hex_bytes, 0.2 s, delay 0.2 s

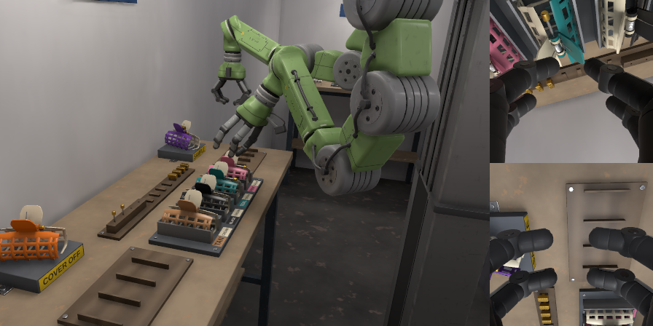R -36 301 1395, 0 100 0, 97 0 -26, 26, tips 18 -21 131, 18 21 131, -18 20 130, -18 -20 130. L -22 323 975, -51 86 9, -48 -19 -86, 20, tips 19 18 147, 18 -18 147, -18 -40 147, -18 41 147. Base. Camera 1333, 2 35 94, 100 -4 0

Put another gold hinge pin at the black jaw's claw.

7FC8037FD800800800CB880080080080080080080080080080080080079B9348907E691EA8AD7B800800800800800800800800800800800800800800800
